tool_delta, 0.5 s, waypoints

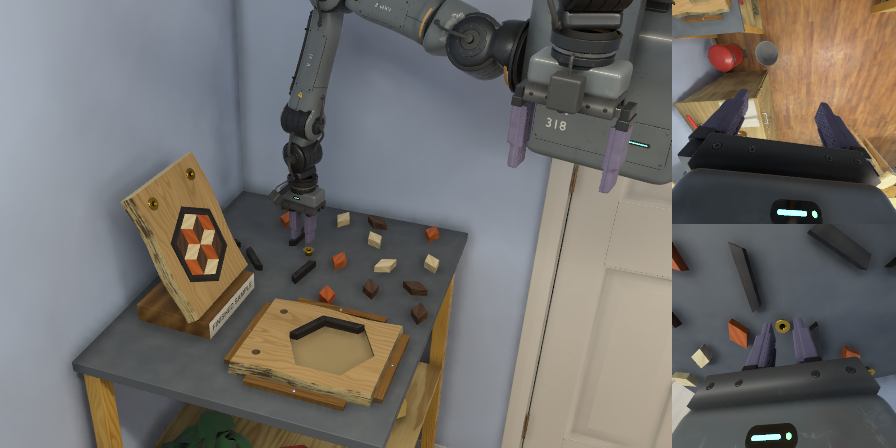R -59 926 1545, 0 100 0, -86 0 51, 28. L 258 367 770, 0 100 0, 83 0 -56, 94. Base. Camera 1839, 1 50 86, 100 -2 0

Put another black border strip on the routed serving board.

R432551504500500490500 L500500500 B500500500
